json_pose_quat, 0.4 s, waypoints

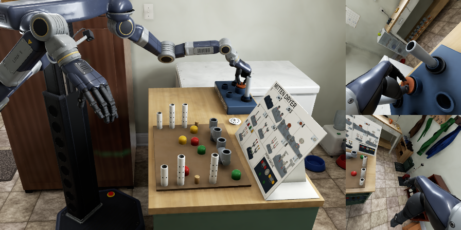R 464 -361 370, 0 0 -100, 100 0 0, 96, tips 15 -12 123, 21 106 124, 4 106 125, -13 107 122, -28 104 102. L 532 647 109, -11 17 -98, -86 -52 0, 2, tips 15 -35 124, 16 -57 126, 7 -45 63, -11 -43 56, -22 -42 51. Base. Camera 1016 -884 756, -45 75 -48, 86 52 1
{"right": {"position": [0.464, -0.361, 0.370], "rotation": [0.001, -0.707, -0.707, 0.001], "gripper": 0.096, "thumb": [0.015, -0.012, 0.123], "index": [0.021, 0.106, 0.124], "middle": [0.004, 0.106, 0.125], "ring": [-0.013, 0.107, 0.122], "little": [-0.028, 0.104, 0.102]}, "left": {"position": [0.532, 0.647, 0.109], "rotation": [0.050, -0.866, 0.489, 0.089], "gripper": 0.002, "thumb": [0.015, -0.035, 0.124], "index": [0.016, -0.057, 0.126], "middle": [0.007, -0.045, 0.063], "ring": [-0.011, -0.043, 0.056], "little": [-0.022, -0.042, 0.051]}, "base": [0.000, 0.000, 0.000]}

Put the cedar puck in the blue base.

{"right": {"rotation": [0.001, -0.707, -0.707, 0.000]}, "left": {"position": [0.534, 0.644, 0.103], "rotation": [0.040, -0.868, 0.490, 0.074], "gripper": 0.000, "thumb": [0.018, -0.053, 0.117], "index": [0.019, -0.039, 0.119], "ring": [-0.011, -0.044, 0.055], "little": [-0.021, -0.041, 0.051]}}
